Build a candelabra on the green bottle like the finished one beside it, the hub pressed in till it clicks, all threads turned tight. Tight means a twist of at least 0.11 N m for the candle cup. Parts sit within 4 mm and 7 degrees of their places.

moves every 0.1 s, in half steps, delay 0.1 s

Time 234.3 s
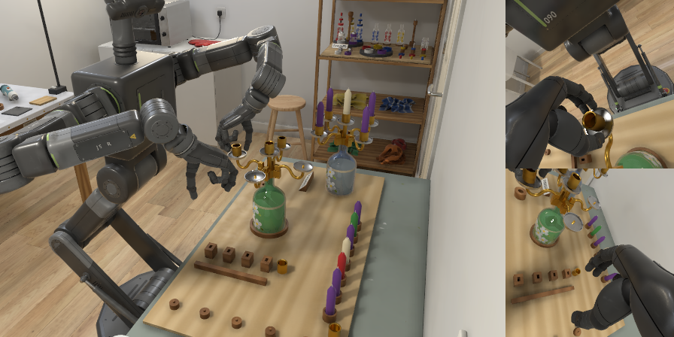C529 R473634461500600500587500549064t515507625i524586626m506586626r490541566l479539560e379598427 L486640530505600499600495503037t515479625i524428626m507427626r490459565l478461559e508583603

L497498503494390502500e498476595
L498498504493390501500r500500501
L498498504493390501500e472436577
L497498503493392501500
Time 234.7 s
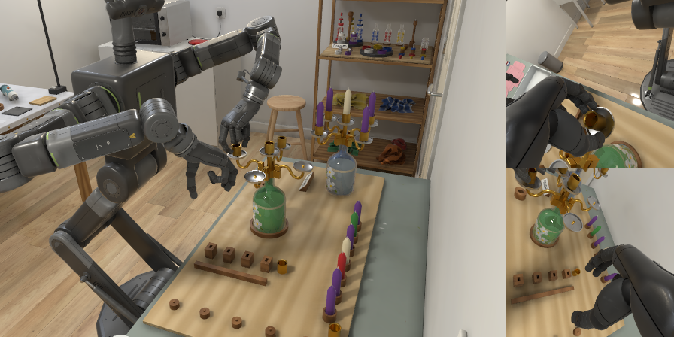C529 R473634461500600500587500549064t515507625i524586626m506586626r490541566l479539560e379597427 L485640530505600500571497571036t515479625i524428626m507427626r490460566l478461560e506576621

L496496501493394501500e436382527
L494498500493404501500
L496498498494412502500e373332436
L499496498494428502500
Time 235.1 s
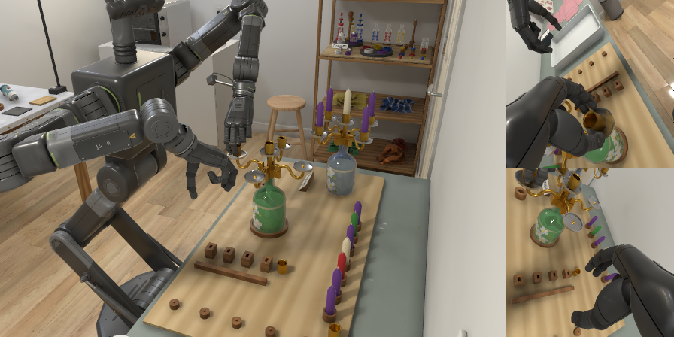C529 R472634461500600499587500549064t515507625i524586626m506586626r490541566l479539560e379598427 L485640530504600499512501599036t515479625i524428626m507427626r490460566l478461560e489550619

L501494502497458500500
L503496503
hold
L505500506498500501500
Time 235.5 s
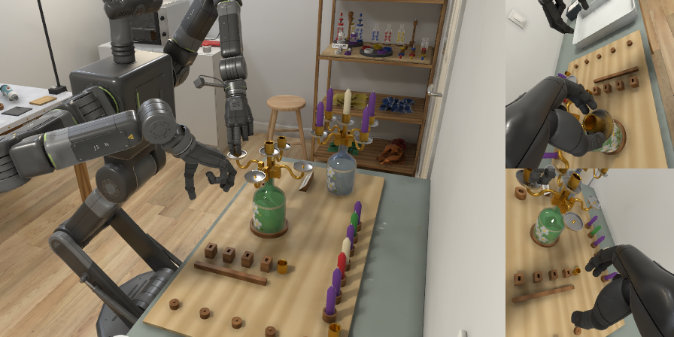C529 R472634460500600500587500549064t515507625i524586626m506586626r490541566l479539560e379597427 L485640529505600499493502600036t515479625i524428626m507427626r490460566l478461560e476538610

hold
hold
L499498498
hold
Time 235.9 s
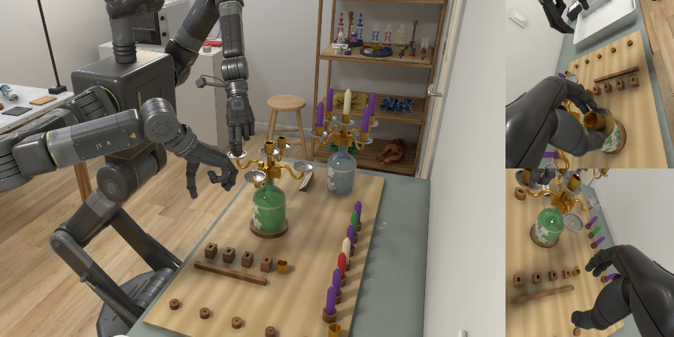C529 R472634460500600499587500549064t515507625i524586626m506586626r490541566l479539560e379597427 L485640530504600498493502600036t515479625i524428626m507427626r490460566l478461560e477538611

Lt500494500i500506500m500505500
L500498500500502497500i500507500
L498500501500504497500t500494500i500507500m500506500
Lt500494500i500507500m500506500
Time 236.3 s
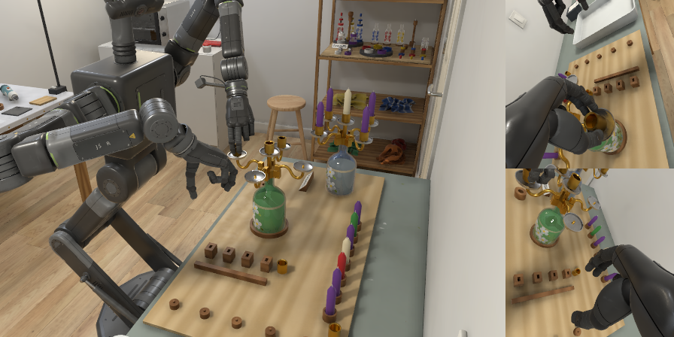C529 R472634461500600499587500549064t515507625i524586626m506586626r490541566l479539560e379597427 L485640529505600498494502600027t515474625i524433626m507432626r490460566l478461560e476538610

L498498501500506500500t500500499i500507500m500506500
L500498500500512500500m500503499
L500500500501522502500t501492498i499504498m499503498r500500499l501500499
L500500503503542500500t501483496i498504498m499504498r500500497l501500498
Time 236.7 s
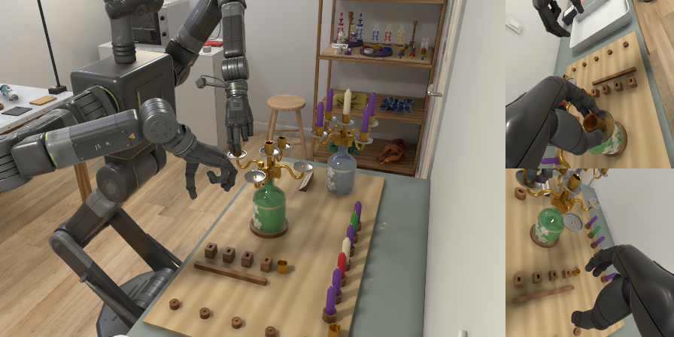C529 R472634460500600500587500549064t515507625i524586626m506586626r490541566l479539560e379597427 L484640529505600499502501600022t515475624i524440626m506437625r490460566l479461560e483543615

L501498504503564497500t502477494i498506497m500506497l501500497
L504498507503580497500i499507497m500507497r500500497e602652547
L504498505504590499500t501482495i499509497m500508497r500500497l500500498e573630508
L501498502504598499500r500500497l500500498
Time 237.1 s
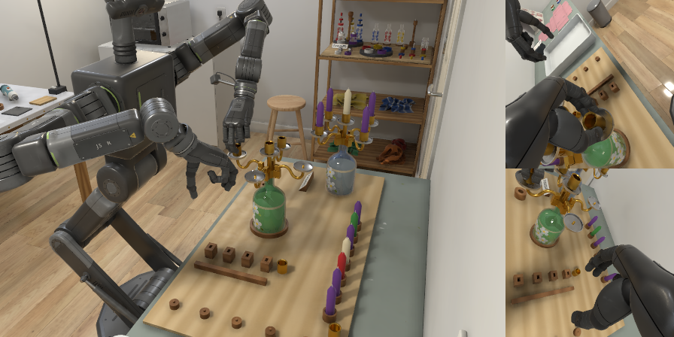C529 R473634461500600499587500549064t515507625i524586626m506586626r490541566l479539560e379598427 L485640530506600499550498587019t516471624i524438625m506435625r490460562l479460556e503570624

L500498500504604499500t500483495i498510497m500509497r500500497l500500498e538580443
L500500500504606499500
L499500498506608498500r500499497l500499498e512534407
L498500501506608498500
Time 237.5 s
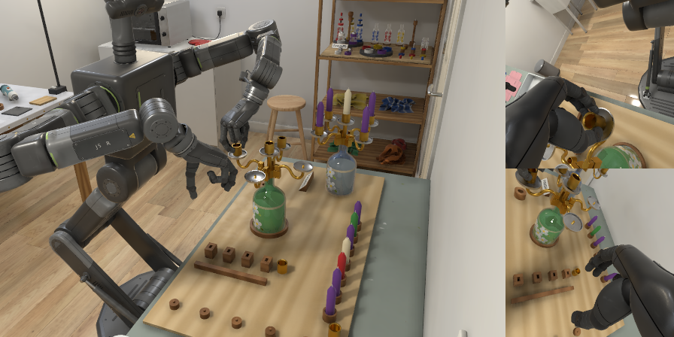C529 R472634460500600499587500549064t515507625i524586626m506586626r490541566l479539560e379597427 L485640530505600498594496533019t516471624i524438625m506436625r490460559l479460554e509584612

L498498501506608498500e494514399
L498500501506608498500t499483495r499499498l500499498
L499498498507608496500e480502404
L497498500507608496500
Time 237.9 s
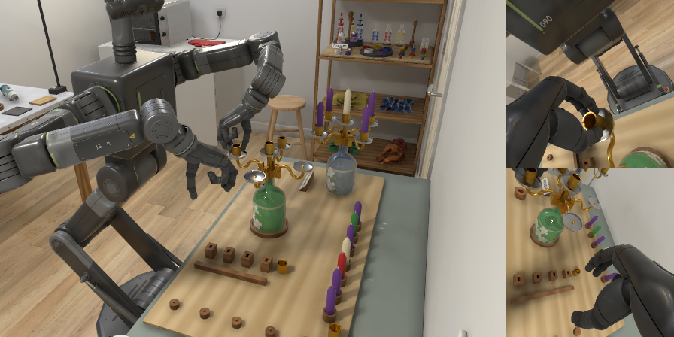C529 R473634460500600499587500549064t515507625i524586626m506586626r490541566l479539560e379597427 L485640530504600497592495461019t515471624i524438625m506435625r490458557l478459552e508587594

L496498501506602495500r500499499e474492424
L496498501505568496500
hold
hold
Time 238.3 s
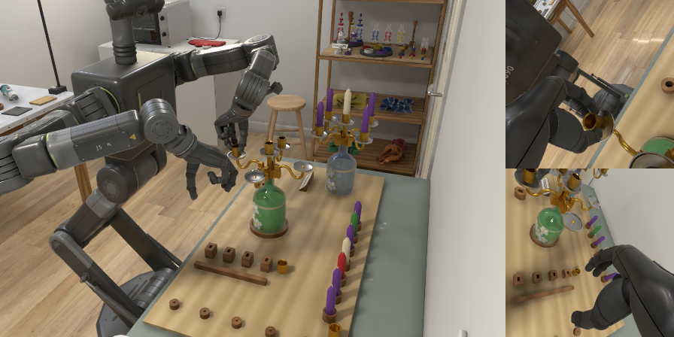C529 R473634460500600500587500549064t515507625i524586626m506586626r490541566l479539560e379598427 L485640530504600498564496423019t515471624i524438625m506436625r490458556l478459551e504587584

L497498503
hold
hold
Le505518496
Le506534495
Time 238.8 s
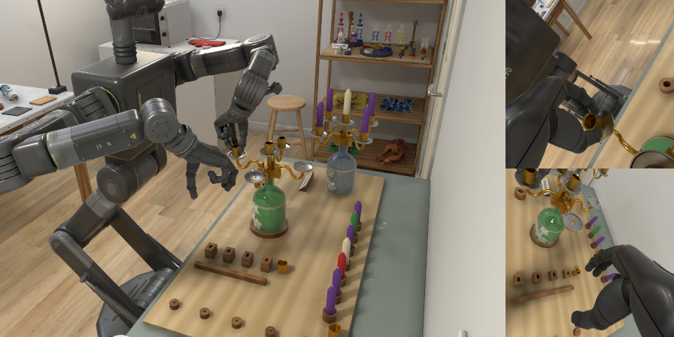C529 R473634460500600499587500549064t515507625i524586626m506586626r490541566l479539560e379598427 L485640530505600498563495423019t515471624i524439625m506436625r490458556l478459551e504587584

Lt500489497i499505499m500505498e507540496
L497498503500498500500t500498500i500501500m500501500
L497498503500494500500t500501500i500499500m500499500
L498498501499490498500t500501500i500498500m500498500
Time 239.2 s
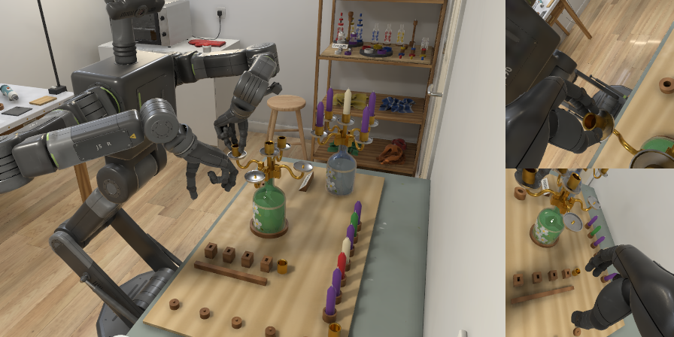C529 R473634460500600500587500549064t515507625i524586626m506586626r490541566l479539560e379598427 L485640530505600498564496423021t515473625i524438626m506435626r490458556l478459551e506592584

L500498503497472500500t500501500i500498500m500498500
L500498503496434501500t500502500i500497500m500497500e514502541
L501498504494398502500t500507500i500491500m500493500r500501502l500501502
L500500506494382502500t500505500m500495500r500501504l501503503e523502594
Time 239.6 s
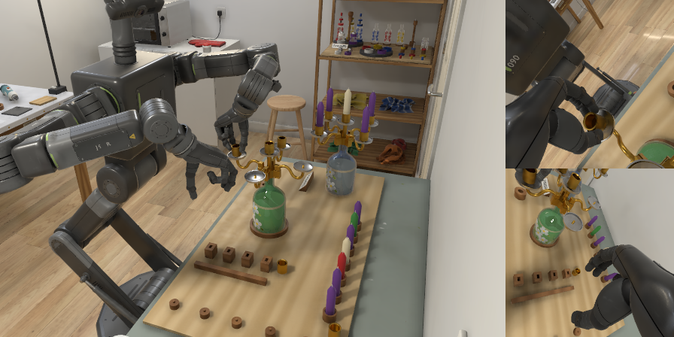C529 R472634460500600500587500549064t515507625i524586626m506586626r490541566l479539560e379597427 L485640529506600498584494446027t515475625i524434626m506432626r490458556l478459551e508593592

L498500507494378502500i499495500r500503505l501502505e519496601
L497498503494378502500r500501506
L497496503491378502500l500500502e504478608
L497498503491378502500t500499500r500499503l500500502
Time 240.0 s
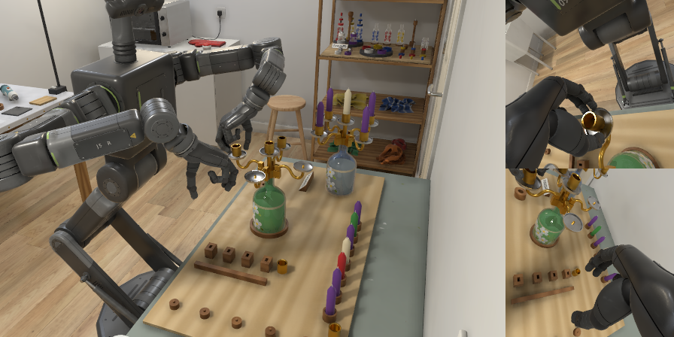C529 R473633461500600500587500549064t515507625i524586626m506586626r490541566l479539560e379597427 L485640530506600499596494526036t515479625i524428626m506428626r490460562l479461556e511591612

L497496503493384504500r500500502e485456593
L497496503493394504500r500500502l500500502
L497498503493404501500e472430551
L498498501494414502500l500500501
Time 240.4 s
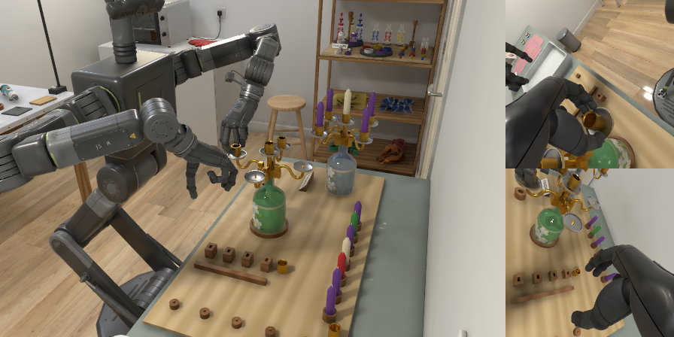C529 R472633460500600500587500549064t515507625i524586626m506586626r490541566l479539560e379598427 L485640530505600499551498586036t515478625i524428626m506428626r490460565l478461558e507581627

L497496500494424502500e464416507
L498498501494430502500l501500501
L497498503497432503500e474442485
L498498504497428503500e497488484
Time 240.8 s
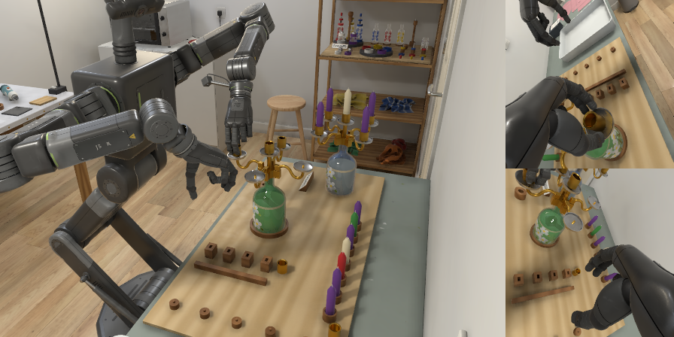C529 R472634460500600500587500549064t515507625i524586626m506586626r490541566l479539560e379598427 L485640530505600498502501600036t515478625i524428626m506428626r490460566l479461559e500566627

L501498502496422501500e517526474
L503498500496416501500e528546459
L502498499494402502500e521528426
L500498500494388502500
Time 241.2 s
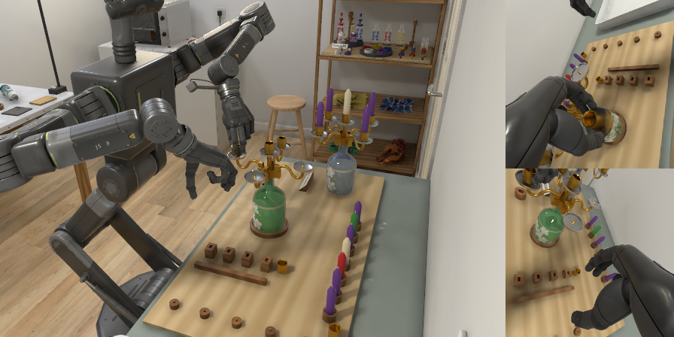C529 R472634461500600499587500549064t515507625i524586626m506586626r490541566l479539560e379598427 L485640530504600499450503587036t515478625i524428626m506428626r490460566l479461560e504572619

L499498498493380501500
L500498500494376500500e471468369
L501498502496378501500e457464378
L501498504496378501500
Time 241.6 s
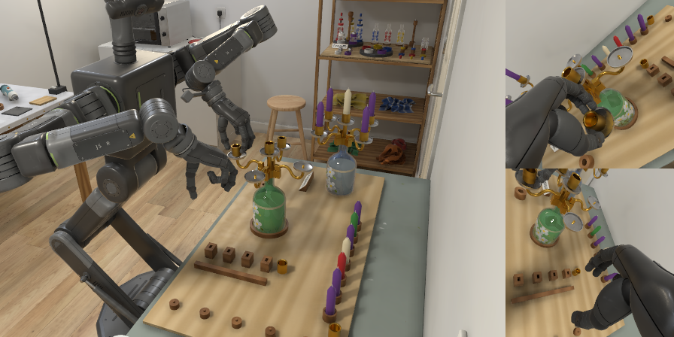C529 R472634460500600500587500549064t515507625i524586626m506586626r490541566l479539560e379598427 L485640529504600497403505524036t515478625i524428626m506428626r490460566l479461560e500567595

L501498504494378502500e460486408
L500500503494380502500
L500498503495396504500
L500500503497414503500
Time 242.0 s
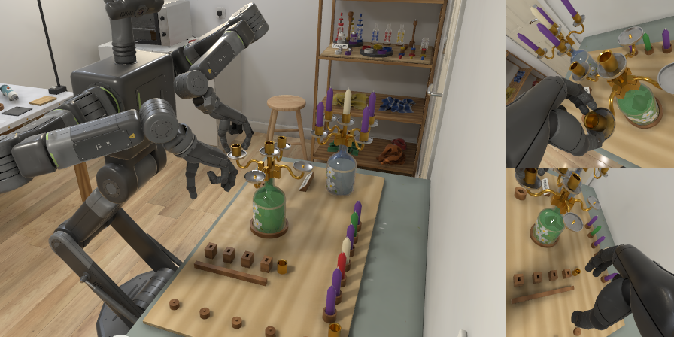C529 R472634460500600499587500549064t515507625i524586626m506586626r490541566l479539560e379598427 L485640529505600497416503446035t515478625i524428626m506428626r490460566l479461560e494566581

L500500506498428501500e455462467
L501498504498446501500e437434473
L501494502497472500500
hold
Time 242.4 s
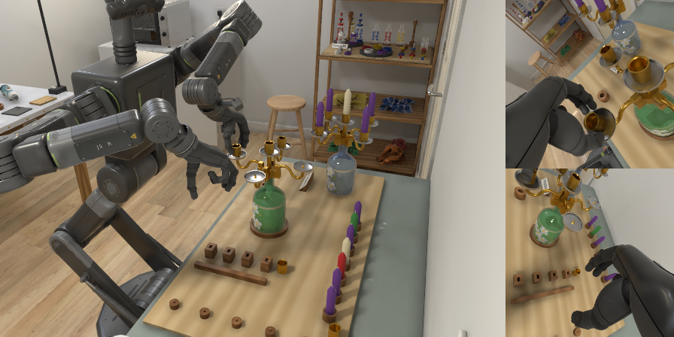C529 R473634460500600499587500549064t515507625i524586626m506586626r490541566l479539560e379598427 L485640530505600498446501416035t515478625i524428626m506428626r490460566l479461560e488560576

hold
hold
hold
Lt500498500i500502500m500501500
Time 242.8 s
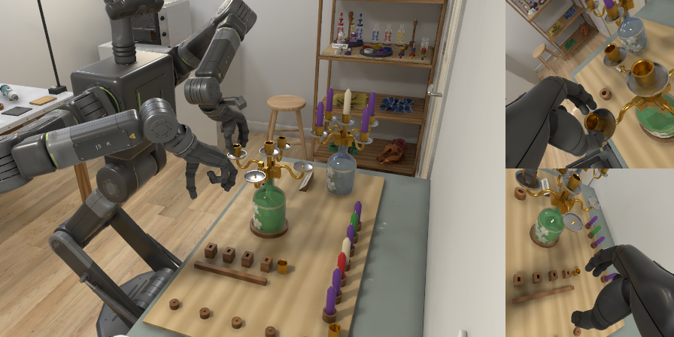C529 R472634461500600499587500549064t515507625i524586626m506586626r490541566l479539560e379598427 L485640530505600498449501414035t515478625i524428626m506428626r490460566l479461560e486559576

L498498501500502500500t500494500i500506500m500506500
L498498501500504500500t500494500i500506500e506508498
L500498503500504500500t500494500i500506500m500506500e511512501
L503500503500506500500t500499500i500507500m500506500e514516501
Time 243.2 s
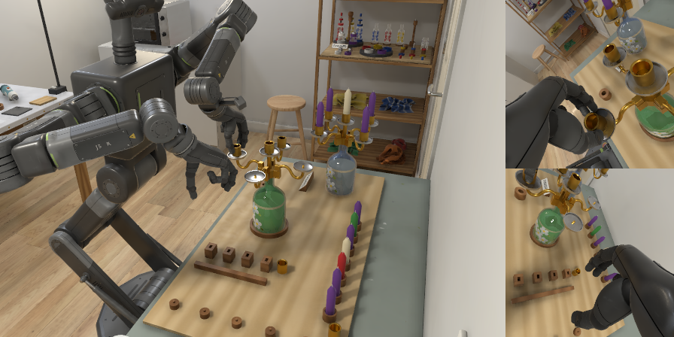C529 R472634460500600500587500549064t515507625i524586626m506586626r490541566l479539560e379598427 L485640529505600498448501415027t515474625i524433626m506433626r490460566l479461560e487559576

L503500503500510500500i500507500m500506500e513516502
L500500503502516499500t500496499i500502499m500501499e515516505
L498500501502536499500t501488497i500503498m500502498r500500499l500500499e526530509
L497498500503558500500t501481494i499505497m500505497r500500497l500500497e534536518
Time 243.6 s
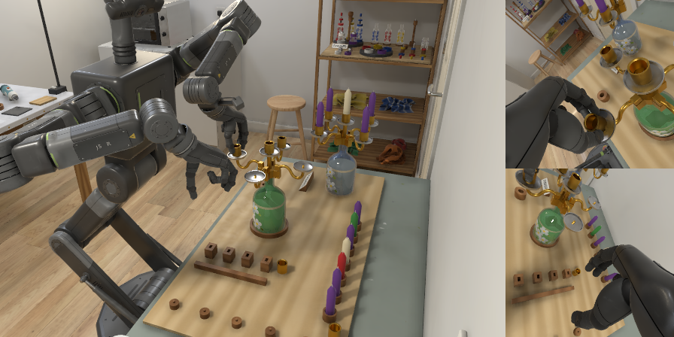C529 R472634461500600499587500549064t515507625i524586626m506586626r490541566l479539560e379597427 L485640530505600498440502420022t515474625i524437626m506436626r490460566l479461560e491564578

L498498501504584499500t501479494i498509497m499508497l501500497e519504531
L498498501505604496500r500500497
L498498501505616496500t501482495m500509497r500500497l501499497
L498498501506616498500i499510497
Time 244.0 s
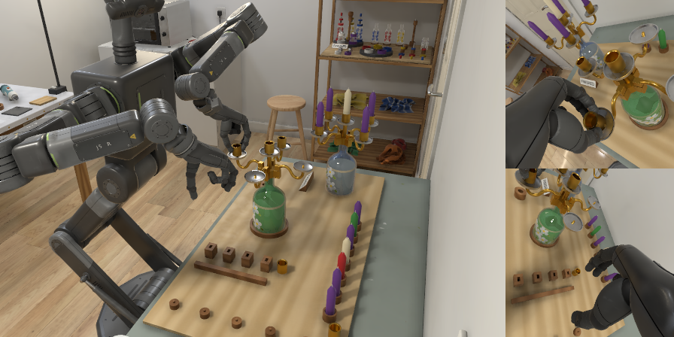C529 R472634460500600500587500549064t515507625i524586626m506586626r490541566l479539560e379598427 L485640529505600498405504468020t515471624i524436625m506436625r490460562l479461557e496564587

L500498503506616498500r500500497l500500498
L500498503506618498500r500500497l500500498
L500498503506618498500
L498498504506614498500e526536618
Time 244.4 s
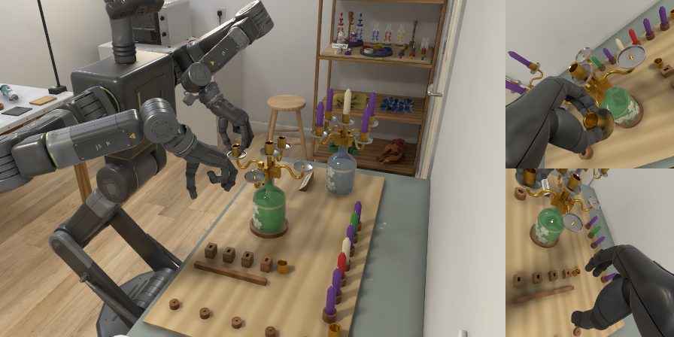C529 R472634461500600500587500549064t515507625i524586626m506586626r490541566l479539560e379598427 L485640529505600498412505546020t515471624i524437625m507436625r490460559l479460553e502568608

L498498504504610499500t502482495m499510496r500499498l500499498
L498498504504604499500e507530590
L500498503504594499500
L498498501503584500500r499499499l500499499
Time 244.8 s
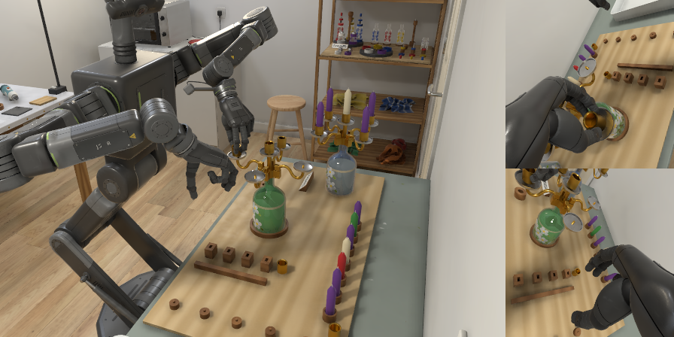C529 R473634461500600500587500549064t515507625i524586626m506586626r490541566l479539560e379597427 L485640530505600499466503594019t515470624i524436625m506436626r491459557l479459551e504574626

L498498501503578500500
L500498503503580500500e515550514
L500498503502582499500t503482494r500498499
L500498503503584497500
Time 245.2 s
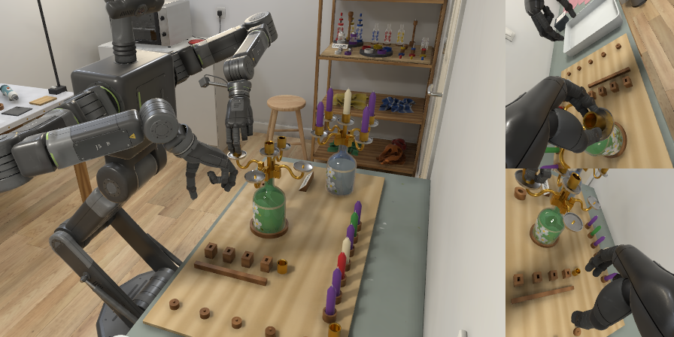C529 R472634460500600500587500549064t515507625i524586626m506586626r490541566l479539560e379598427 L485640530505600499520500598019t514471624i524437625m506436625r490458556l478458551e507583629

L500498503504594499500
L500500503506604498500
L498498501504612499500e515546420
L498498501506616498500
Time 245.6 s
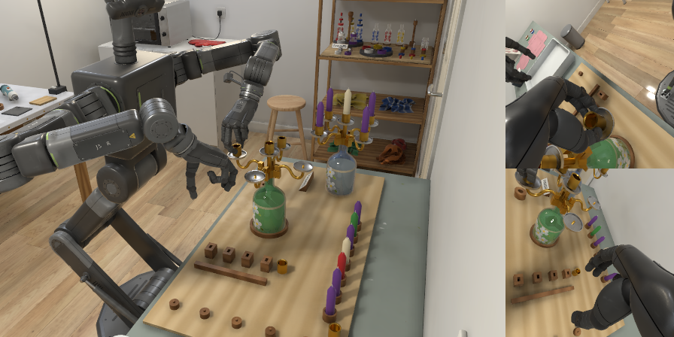C529 R472634460500600499587500549064t515507625i524586626m506586626r490541566l479539560e379598427 L485640530505600499575497566019t515471624i524437625m506436625r490457555l478458550e511594618

L498498501506620498500e500514397
L498498504506620498500
L498498504506618498500e485500391
L500498503506616498500e478490402
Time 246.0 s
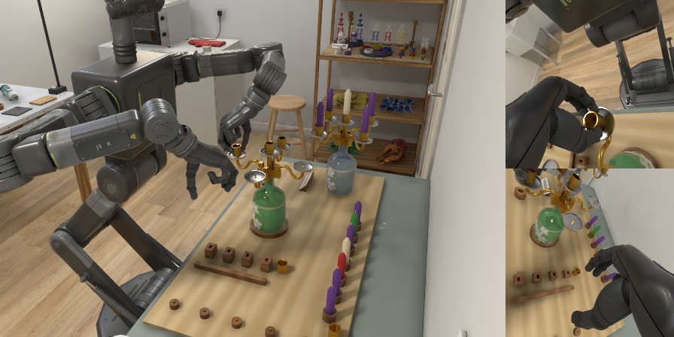C529 R473634460500600500587500549064t515507625i524586626m506586626r490541566l479539560e379598427 L485640530505600498599495491019t515471624i524437625m506436625r490457555l478458550e510597598

L498498501506616495500e469452413
L497498503506618495500e458418418
L498498504505586496500e463422445
L500498506503542497500
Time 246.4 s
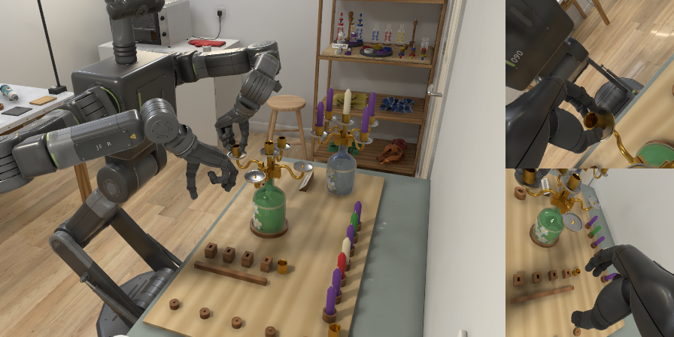C529 R473634460500600500587500549064t515507625i524586626m506586626r490541566l479539560e379597427 L485640529504600498564495424019t516471624i524437625m506437625r490457555l478458550e504585583

hold
hold
L500498506500500497500
hold
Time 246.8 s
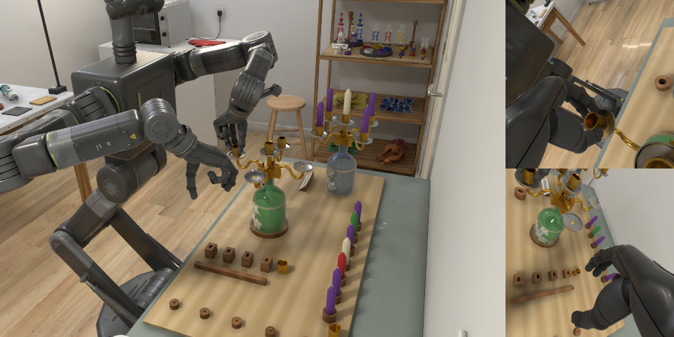C529 R473634460500600499587500549064t515507625i524586626m506586626r490541566l479539560e379598427 L485640530504600498556496417019t516471624i524437625m506437625r490457555l478458550e503584583

Lt500482495i498510497m500507497
Le503514497
Le509532498
Lt500487496i498507498m500505498e507536496
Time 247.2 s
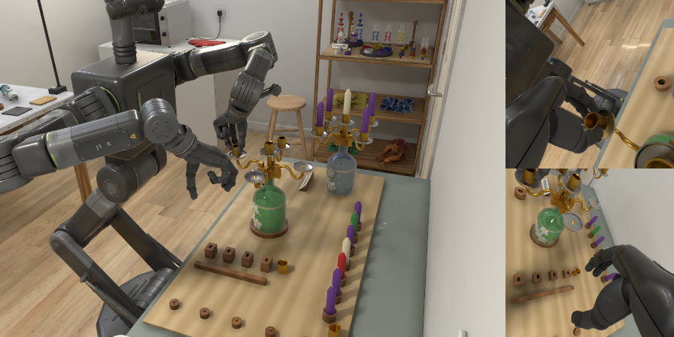C529 R473634460500600500587500549064t515507625i524586626m506586626r490541566l479539560e379598427 L485640530505600498556496417019t516472624i524437625m506437625r490457555l478458550e504587583

L500498503499498498500t500496499i500502499m500501499
L498498501499494498500t501500500i500499500m500499500
L498498501499490498500t501501500i500498500m500499500
L500498503500478500500t500502500i500498500m500498500
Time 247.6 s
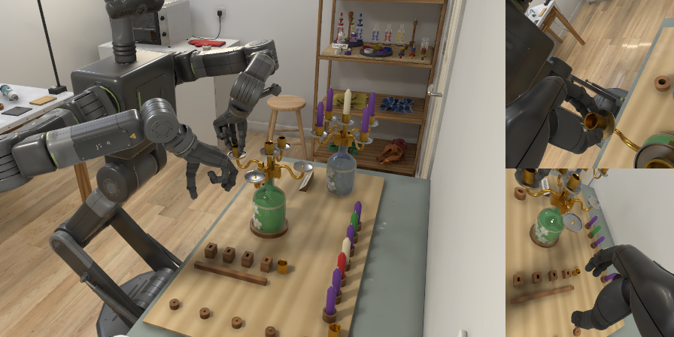C529 R472634460500600500587500549064t515507625i524586626m506586626r490541566l479539560e379597427 L485640530505600498558495418022t516473625i524436625m506436625r490457555l478458550e505589583

L501498504497442500500t500502500i500498500m500497500
L503498503496406501500t500505500i500494500m500493500r500501502l500501501e521508558
L503498503494386502500i500493500r500502504l500501503e523500575
L501498504494382502500t499503500m500495500r500502507l501502506
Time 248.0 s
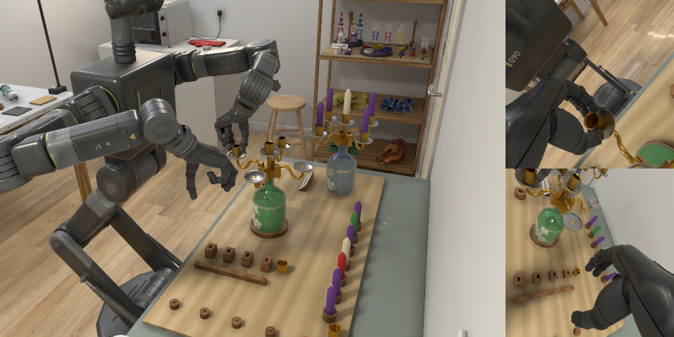C529 R472634460500600500587500549064t515507625i524586626m506586626r490541566l479539560e379597427 L485640529506600498582494443028t516476625i524433625m506432625r490457556l478459551e507590589

L498496504493382501500r500500505e517490602
L495498504494384502500i499500500r500500503
L497498503494382502500r500500502l500500502e500476603
L497498503494382502500r500500502
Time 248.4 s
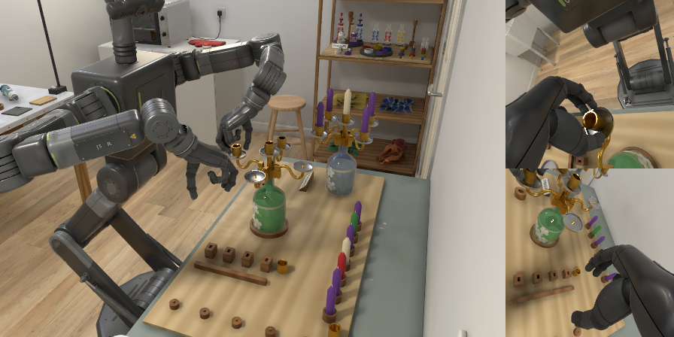C529 R472634460500600500587500549064t515507625i524586626m506586626r490541566l479539560e379598427 L485640530505600500595495530036t515479625i524428625m506428625r490459562l479461557e510588613

L498496504493386501500r500500502l500500502e480446586
L498498504493392501500
L498496501493408501500r500501501l500500502e465418541
L496496501494422502500r500501501
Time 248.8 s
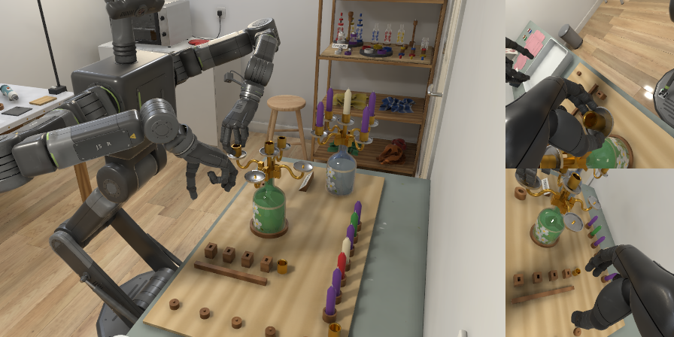C529 R472634461500600500587500549064t515507625i524586626m506586626r490541566l479539560e379598427 L485640530505600500548497588036t515479625i523428625m506427625r490459565l478461559e505575626

L497498503494430502500r500501501
L498500501494434502500e445402482
L500498503497438503500
L498498504498440501500e464442473
